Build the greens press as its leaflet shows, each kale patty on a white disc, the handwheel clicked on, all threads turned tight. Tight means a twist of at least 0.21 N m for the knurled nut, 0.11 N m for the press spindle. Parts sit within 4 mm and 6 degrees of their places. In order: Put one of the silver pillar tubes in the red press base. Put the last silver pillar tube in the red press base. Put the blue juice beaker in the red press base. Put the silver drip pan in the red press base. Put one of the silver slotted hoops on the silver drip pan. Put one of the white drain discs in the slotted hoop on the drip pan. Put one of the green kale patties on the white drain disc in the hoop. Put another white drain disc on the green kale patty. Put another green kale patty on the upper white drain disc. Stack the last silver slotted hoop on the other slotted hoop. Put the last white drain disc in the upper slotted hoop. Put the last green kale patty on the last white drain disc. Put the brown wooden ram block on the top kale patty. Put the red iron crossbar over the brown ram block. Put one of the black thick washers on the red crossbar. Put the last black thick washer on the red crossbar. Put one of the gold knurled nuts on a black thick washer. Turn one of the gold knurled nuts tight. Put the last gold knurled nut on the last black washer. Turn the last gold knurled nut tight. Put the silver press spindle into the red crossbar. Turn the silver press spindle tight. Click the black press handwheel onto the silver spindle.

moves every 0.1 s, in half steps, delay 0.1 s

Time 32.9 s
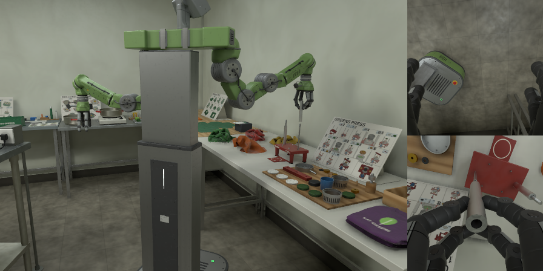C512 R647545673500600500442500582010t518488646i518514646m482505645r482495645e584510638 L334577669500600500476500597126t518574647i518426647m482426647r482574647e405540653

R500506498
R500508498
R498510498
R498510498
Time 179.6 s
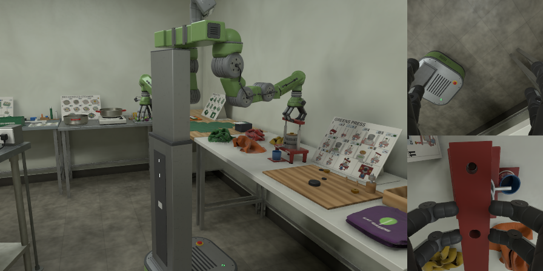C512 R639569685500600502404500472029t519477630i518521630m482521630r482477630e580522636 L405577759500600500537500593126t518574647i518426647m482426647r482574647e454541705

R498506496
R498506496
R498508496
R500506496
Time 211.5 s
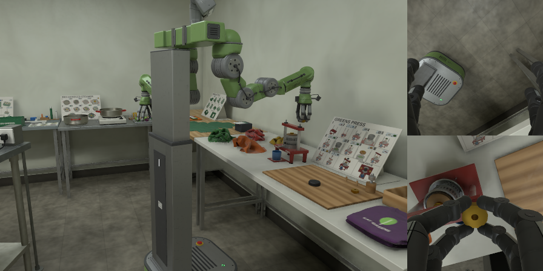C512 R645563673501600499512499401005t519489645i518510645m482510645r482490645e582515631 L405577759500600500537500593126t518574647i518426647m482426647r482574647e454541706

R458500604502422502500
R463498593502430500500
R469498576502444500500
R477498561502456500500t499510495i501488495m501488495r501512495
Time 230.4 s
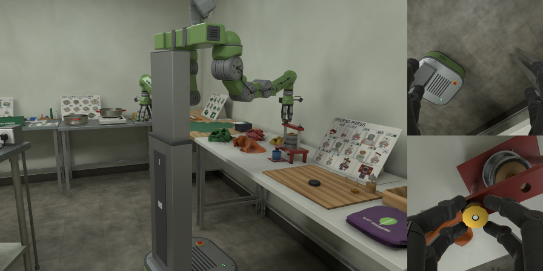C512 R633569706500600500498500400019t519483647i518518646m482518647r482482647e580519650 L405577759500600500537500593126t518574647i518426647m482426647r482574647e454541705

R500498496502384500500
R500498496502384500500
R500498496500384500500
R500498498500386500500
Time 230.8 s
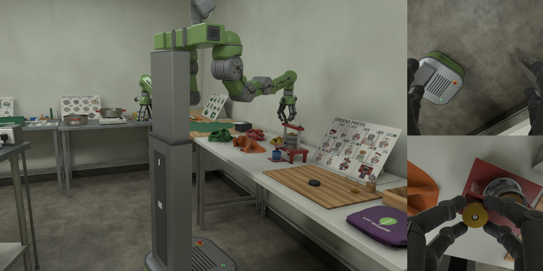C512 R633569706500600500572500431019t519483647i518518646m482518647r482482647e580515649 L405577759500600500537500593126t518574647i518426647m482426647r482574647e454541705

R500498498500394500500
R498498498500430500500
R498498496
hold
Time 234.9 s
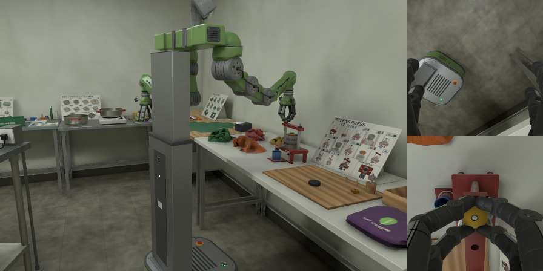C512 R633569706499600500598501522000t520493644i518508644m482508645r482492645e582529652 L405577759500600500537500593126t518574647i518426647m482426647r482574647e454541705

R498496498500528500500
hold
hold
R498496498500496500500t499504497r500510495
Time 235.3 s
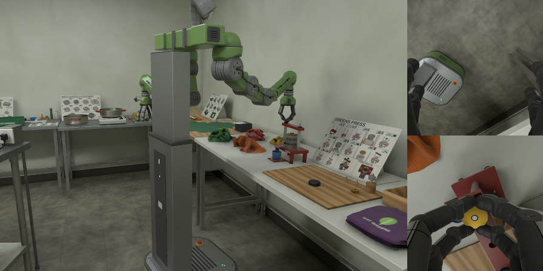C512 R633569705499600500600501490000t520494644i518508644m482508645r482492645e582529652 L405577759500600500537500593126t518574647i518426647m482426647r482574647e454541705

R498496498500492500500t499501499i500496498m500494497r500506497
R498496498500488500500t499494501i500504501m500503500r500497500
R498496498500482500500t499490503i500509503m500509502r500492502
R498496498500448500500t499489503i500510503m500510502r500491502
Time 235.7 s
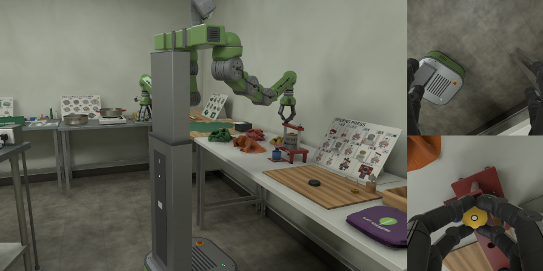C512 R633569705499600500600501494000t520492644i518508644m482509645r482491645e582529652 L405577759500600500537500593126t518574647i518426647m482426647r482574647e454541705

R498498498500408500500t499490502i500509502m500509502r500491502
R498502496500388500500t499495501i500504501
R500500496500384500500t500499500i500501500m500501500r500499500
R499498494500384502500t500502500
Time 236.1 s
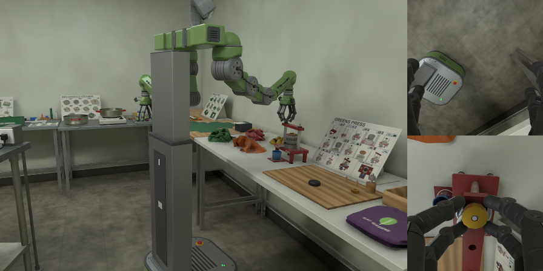C512 R633569706500600499589501546022t518480647i518519647m482519647r482481647e582529652 L405577759500600500537500593126t518574647i518426647m482426647r482574647e454541705

R499498494500384502500
R498500496500384502500m500499500
R498498498500384500500
R498498496500384500500
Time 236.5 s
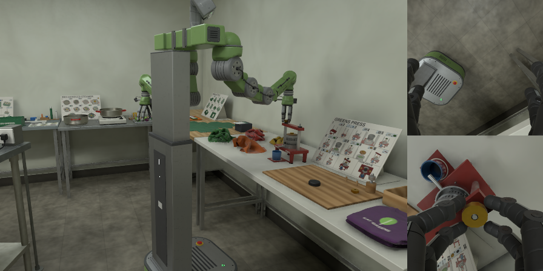C512 R633569706499600499526501596020t518482647i518518647m482518647r482482647e582528652 L405577759500600500537500593126t518574647i518426647m482426647r482574647e454541705

R500498496500384500500
R500498496500384500500
R498498496500384502500
R498498496500386502500
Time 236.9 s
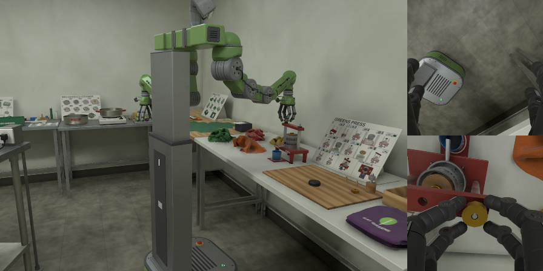C512 R633569706500600499447501585020t518482647i518518647m482518647r482482647e582527652 L405577759500600500537500593126t518574647i518426647m482426647r482574647e454541705

R500498496500386500500
R500500496500384500500
R500498496500384500500
R498498496500384500500
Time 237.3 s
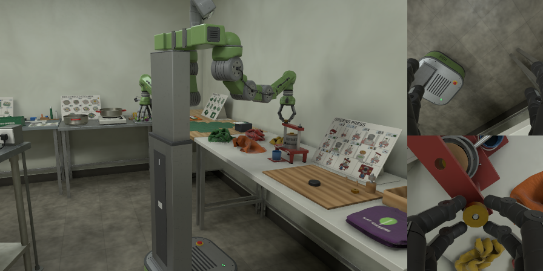C512 R633569706501600499402501519020t518482647i518518647m482518647r482482647e581525651 L405577759500600500537500593126t518574647i518426647m482426647r482574647e454541705

R498498498502384502500
R500498496500384502500
R500498496500384500500
R500498496500386500500
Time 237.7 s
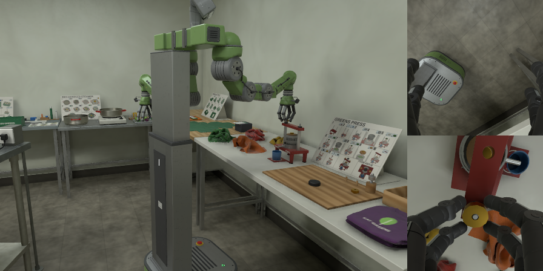C512 R633569706500600499420500440020t518482647i518518647m482518647r482482647e581522651 L405577759500600500537500593126t518574647i518426647m482426647r482574647e454541705

R498498498502384500500
R500498496502386500500
R500500496500384500500
R500498496500384500500
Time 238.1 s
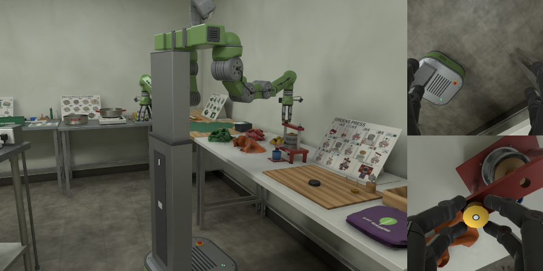C512 R633569706500600500489500401020t518482647i518518647m482518647r482482647e580520650 L405577759500600500537500593126t518574647i518426647m482426647r482574647e454541705

R498498498500384500500
R500498496500386500500e500484500
R500498496500386500500
R500498496500384502500
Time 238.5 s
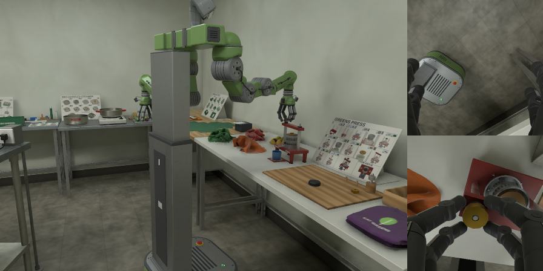C512 R633569706500600500565500424020t518482647i518518647m482518647r482482647e580516650 L405577759500600500537500593126t518574647i518426647m482426647r482574647e454541705

R498498498500392502500e502484502
R500496498500430500500
R498498496500472500500
hold
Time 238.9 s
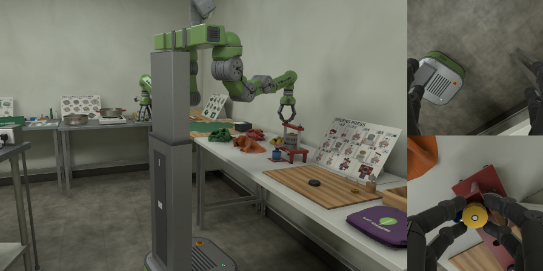C512 R633569706500600500599500484020t518482647i518518647m482518647r482482647e580513650 L405577759500600500537500593126t518574647i518426647m482426647r482574647e454541705

R500500496
hold
hold
R498498496502504500500t500504500i500497500m500497500r500503500
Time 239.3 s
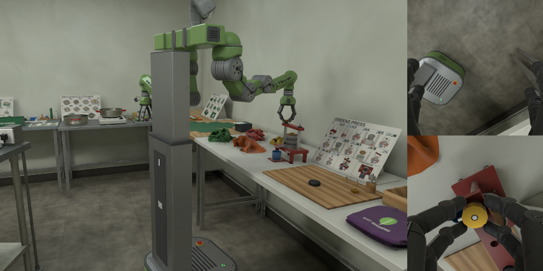C512 R633569706500600500599500486020t518482647i518518647m482518647r482482647e580513650 L405577759500600500537500593126t518574647i518426647m482426647r482574647e454541705

R498498496502508500500t500506500i500495500m500495500r500505500
R498498496500510500500t500506500i500495500m500495500r500505500
R500498498500516500500i500495500m500495500r500505500
R500500498500550500500t500504498i500495498m500495498r500505498
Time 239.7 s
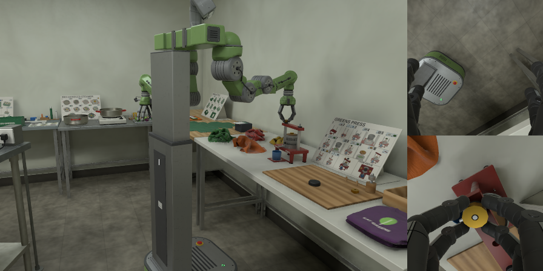C512 R633569706500600500598500481012t518487647i518515647m482514647r482485647e580513649 L405577759500600500537500593126t518574647i518426647m482426647r482574647e454541705

R500500496500590500500t500507497i500490496m500490496r500510496
R500498496500612498500
R500498498500616498500t500507497i500491496m500491496r500510496
R500498498500616498500t500507497i500489496m500490496r500512495
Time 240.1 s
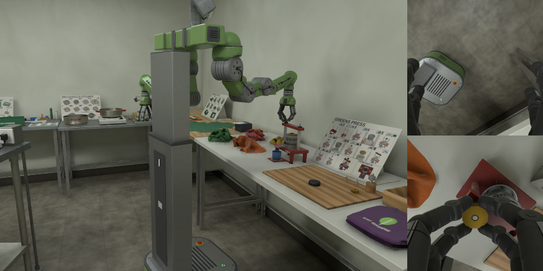C512 R633569706500600500575500434005t519490646i518511646m482510646r482488646e580516650 L405577759500600500537500593126t518574647i518426647m482426647r482574647e454541705

R500496498500616500500t500508496i500488494m500488495r500514494
R500496498500616500500i500486494m500487495r500515494
R500496498500616500500i500488495m500488495r500514494
R498496496500614498500r500513494
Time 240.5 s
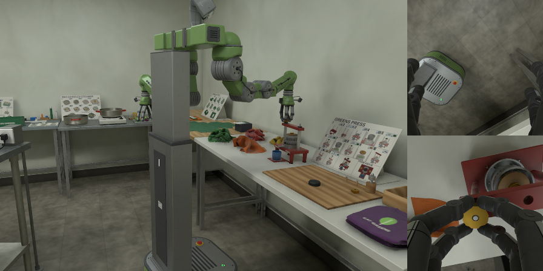C512 R633569706500600500503500400001t519493645i518510645m482510645r482489646e581520650 L405577759500600500537500593126t518574647i518426647m482426647r482574647e454541705

R500496496500614498500t499505498i500490496m500489495r500511495
R500496498500616498500t499506498
R500496498500616498500t499505498i500491496m500491496r500509496
R500496498500616498500i500492497r500508497
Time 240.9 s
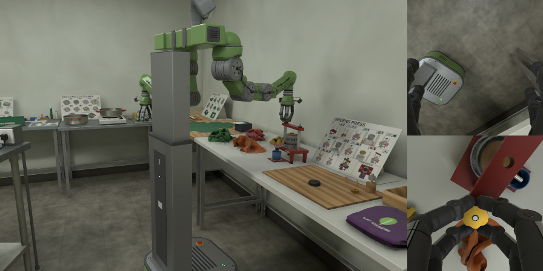C512 R633569706500600499429500430000t519493645i518509645m482509645r482491645e581523651 L405577759500600500537500593126t518574647i518426647m482426647r482574647e454541705

R500496498500616500500t499503499i500494498m500494498r500506498
R500496498500616500500t499501500i500496499m500496499r500504499
R500498498500616500500t499500500i500497499m500497499r500503499
R500498498500616498500t499500500i500498499m500498499r500502499
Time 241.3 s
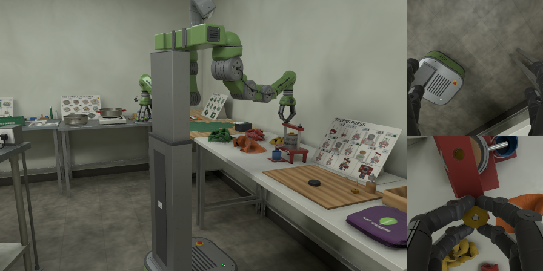C512 R633569706500600499400500504001t519492646i518510646m482509646r482490646e581525651 L405577759500600500537500593126t518574647i518426647m482426647r482574647e454541705

R500498498500616498500t499500500
R500498498500616500500t499499500i500499500m500499500r500501500
R500498498500616500500
R500498496500614500500
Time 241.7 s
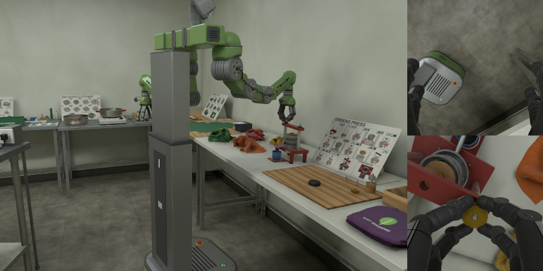C512 R633569706500600499436501576003t519491646i518510646m482509646r482489646e582527652 L405577759500600500537500593126t518574647i518426647m482426647r482574647e454541705

R500498496500614500500
R500498496500616500500
R500498496500616498500i500500499m500500499r500501500
R500498496500616498500i500501500
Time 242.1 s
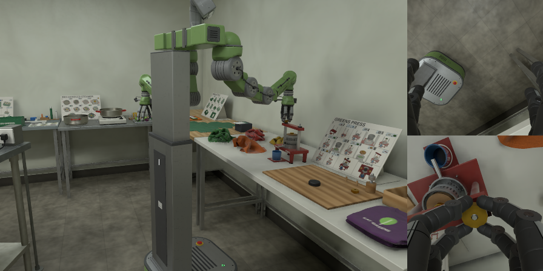C512 R633569706499600499512501599003t519490646i518510646m482509646r482489646e582528652 L405577759500600500537500593126t518574647i518426647m482426647r482574647e454541705

R500498496500616500500
R500498498502616500500i500499500m500499500r500502499
R500498498500616498500t500502499i500497499m500497499r500504498
R498498496500616498500i500496499m500496499r500505498
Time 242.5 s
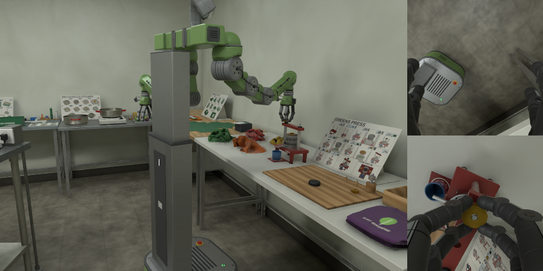C512 R633569706499600500581501559004t519490646i518510646m482510646r482489647e582529652 L405577759500600500537500593126t518574647i518426647m482426647r482574647e454541705

R498498496500608500500
R498498498502570500500t499503499m500496499r500506498
R498498498500528500500
Rt499502499r500505498
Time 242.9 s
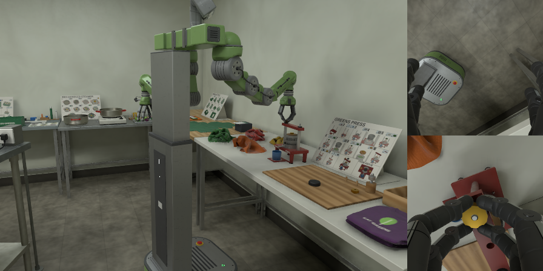C512 R633569706499600500600501493003t519491646i518509646m482509646r482489646e582529652 L405577759500600500537500593126t518574647i518426647m482426647r482574647e454541705

Ri500498499m500497499r500504499
Rt500501500m500498499r500503499
Ri500499499r500502499
R500498496502498500500t500499500i500500499m500499500r500502499
R500498498502494500500t499496500i500503500m500503500r500498499
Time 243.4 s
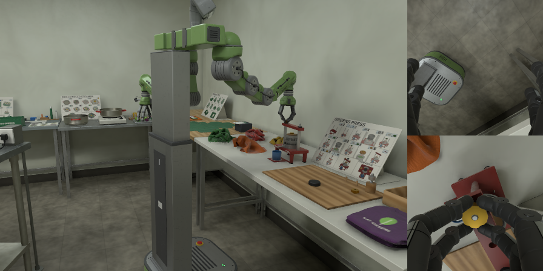C512 R633569706500600500600500491003t519491646i518510646m482510646r482489646e582529652 L405577759500600500537500593126t518574647i518426647m482426647r482574647e454541705

R500498498500492500500t499493501i500506501m500506501r500495500
R498498498500490500500t499492501i500507501m500508501r500494500
R498498498500468500500i500507501m500507501r500494501
R498500496500430500500t500497500m500504500r500495500
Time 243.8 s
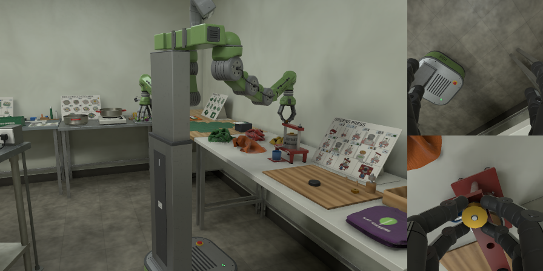C512 R633569706500600500600500497016t518484647i518515646m482516647r482484646e582529652 L405577759500600500537500593126t518574647i518426647m482426647r482574647e454541705

R500500496500400500500i500502500r500498500
R500500496500390502500
R500496496500388502500r500501500
R497498494500390500500
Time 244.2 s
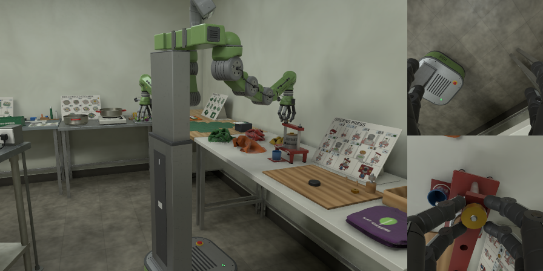C512 R633569706499600499579501562020t518482647i518518647m482518647r482481646e582528652 L405577759500600500537500593126t518574647i518426647m482426647r482574647e454541705

R498498496502388500500
R498498496500388500500
R500498496500388500500
R500500496500388502500
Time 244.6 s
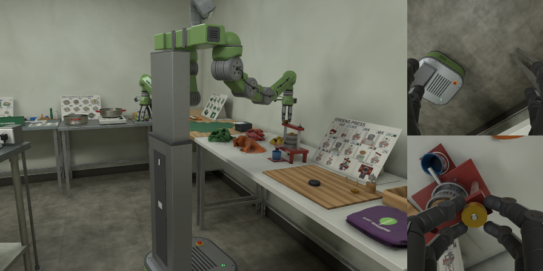C512 R633569706500600499511501599020t518482647i518518647m482518647r482482646e582528652 L405577759500600500537500593126t518574647i518426647m482426647r482574647e454541705

R500498496500390502500
R500498496500390500500
R498498496500388500500
R498498498500388500500
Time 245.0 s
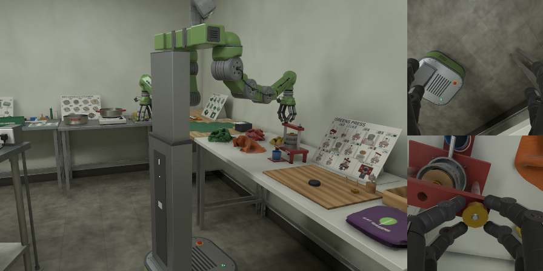C512 R633569706500600499437501578020t518482647i518518647m482518647r482482646e582527652 L405577759500600500537500593126t518574647i518426647m482426647r482574647e454541705

R498498498500388500500
R500498496500390500500
R500498496500390502500
R500498496500388502500
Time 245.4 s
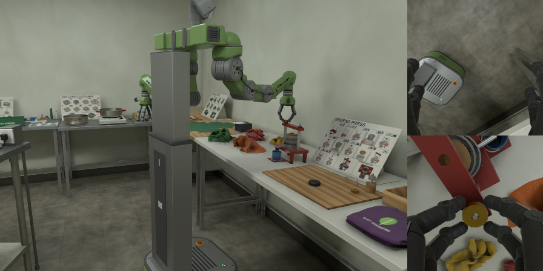C512 R633569706500600499400501510020t518482647i518518647m482518647r482482646e581525651 L405577759500600500537500593126t518574647i518426647m482426647r482574647e454541705

R498498496502388500500e500500498 Le500498500
R500498496502388500500
R500498496500390500500
R500498496500390500500
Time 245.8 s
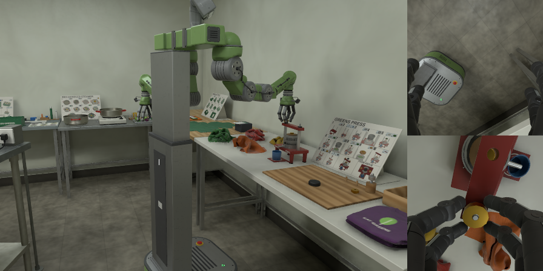C512 R633569706500600499423500436020t518482647i518518647m482518647r482482646e581524651 L405577759500600500537500593126t518574647i518426647m482426647r482574647e454541705

R498498496500388500500
R498498498500388502500
R500498498500388502500
R500498496502390500500
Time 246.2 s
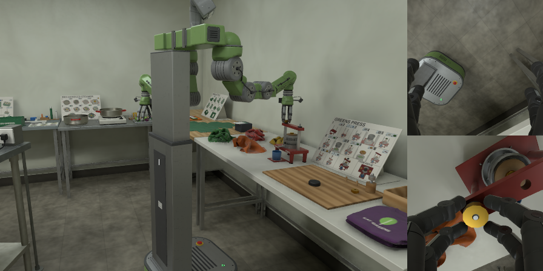C512 R632569706500600499492499400020t518482647i518518647m482518647r482482646e580521650 L405577759500600500537500593126t518574647i518426647m482426647r482574647e454541705

R500498496502390500500
R498500496500388500500e500488498
R500498496500412500500
R498498496500454500500
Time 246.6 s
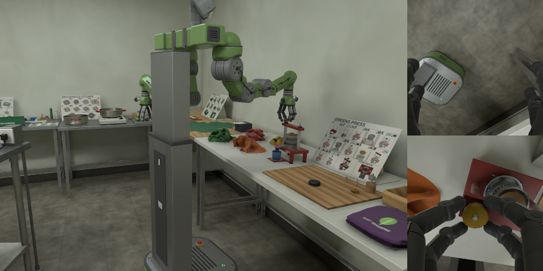C512 R633569706500600500565500424020t518482647i518518647m482518647r482482646e580518650 L405577759500600500537500593126t518574647i518426647m482426647r482574647e454540705

hold
hold
hold
R500498498500504500500t500505500i500495500m500495500r500504500
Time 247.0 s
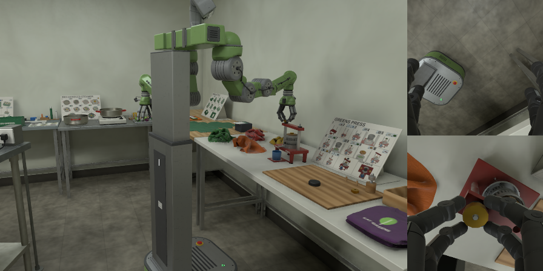C512 R633569706500600500573500431020t518482647i518518647m482518647r482482646e580517650 L405577759500600500537500593126t518574647i518426647m482426647r482574647e454540705

R500498498500508500500
R500498496500510500500t500505500i500495500m500495500r500505500
R500500496502518500500t500505500i500495500m500499500r500505500
R500500496502552500500t500505500i500495500r500505500
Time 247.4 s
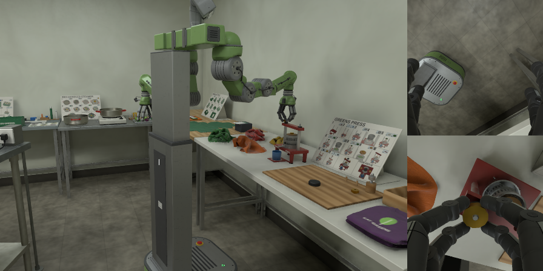C512 R633569706500600500569500427011t518487647i518514647m482514647r482486647e580517650 L405577759500600500537500593126t518574647i518426647m482426647r482574647e454540705

R500500496500590500500t500505500i500495500m500501500r500505500
R500500496500612500500t500501500i500494500r500500499
R500500498500616500500i500494500
R500500496500616500500t500502499i500495499m500499500r500502499
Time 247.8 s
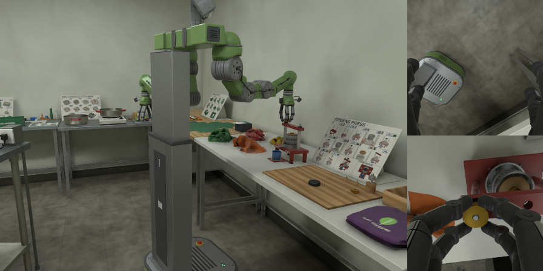C512 R633569706500600500512500401005t518490647i518511648m482515647r482488647e580520650 L405577759500600500537500593126t518574647i518426647m482426647r482574647e454540705

R498498496500618500500t500508496i500490495m500490496r500511496
R496500497500618500500t500514494i500483490m500482492r500520492
R496498498500616498500t500517492i500478487m500476489r500525488
R496498498500616498500
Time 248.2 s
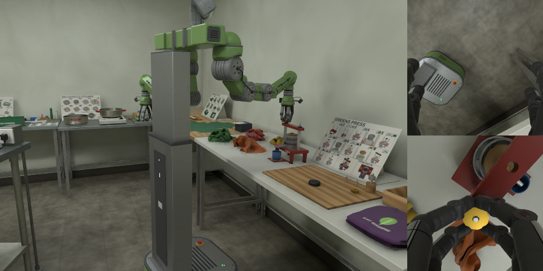C512 R633570705500600500435500424000t519494646i518506646m482513646r482489646e581523650 L406577759500600500537500593126t518574647i518426647m482426647r482574647e454540705

R496496498500618500500i500480489
R498496498502618500500
R498498500500612500500m500479490
R498498500500588500500
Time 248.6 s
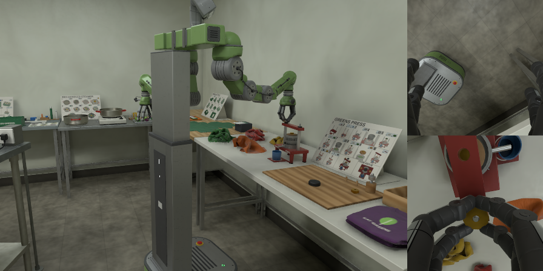C512 R633570705501600500400501497000t519495645i518506646m482512646r482490646e581526651 L405577759500600500537500593126t518574647i518426647m482426647r482574647e454540705

R498498500500562500500
R498498500500548500500
R500498502500544500500
R500498502500544500500
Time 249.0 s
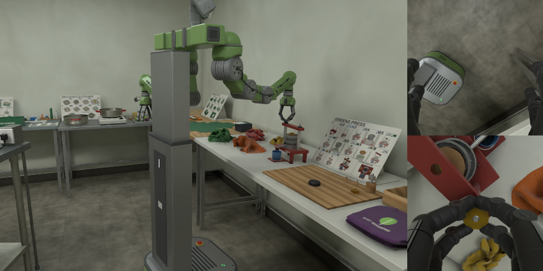C512 R633570705500600499409501541000t519495645i518506646m482512646r482490646e581527651 L405577759500600500537500593126t518574647i518426647m482426647r482574647e454541705

R500498500500544500500
R500500502500544500500
R500500502500544500500
R500500500500544498500
